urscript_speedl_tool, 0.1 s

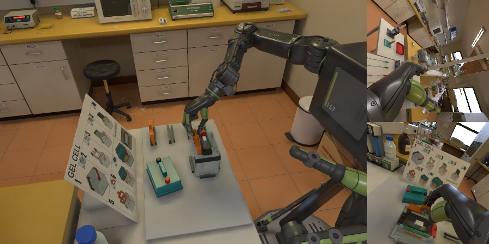R 19 602 699, -6 95 -30, -99 -10 -11, 5, tips 16 37 124, 24 56 125, 7 56 125, -10 43 56, -22 42 51. L 135 281 199, -97 -17 18, 23 -33 92, 96, tips 15 12 123, 21 -106 124, 4 -106 125, -13 -107 122, -28 -104 102. Base. Camera 1586, -2 62 78, 100 4 0

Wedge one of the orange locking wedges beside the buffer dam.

speedl(in_tool([-0.016, -0.005, 0.070, 0.00, 0.00, 0.00]), a=5) # right
rq_move(255) # right
set_thumb([0.000, 0.000, 0.000]) # right
set_index([0.000, 0.000, 0.000]) # right
set_middle([0.000, 0.000, 0.000]) # right
set_ring([0.000, 0.000, 0.000]) # right
set_little([0.000, 0.000, 0.000]) # right
speedl(in_tool([0.000, 0.000, 0.000, 0.00, 0.00, 0.00]), a=5) # left
rq_move(0) # left
set_thumb([0.000, 0.000, 0.000]) # left
set_index([0.000, 0.000, 0.000]) # left
set_middle([0.000, 0.000, 0.000]) # left
set_ring([0.000, 0.000, 0.000]) # left
set_little([0.000, 0.000, 0.000]) # left
set_base([0.000, 0.000, 0.00])
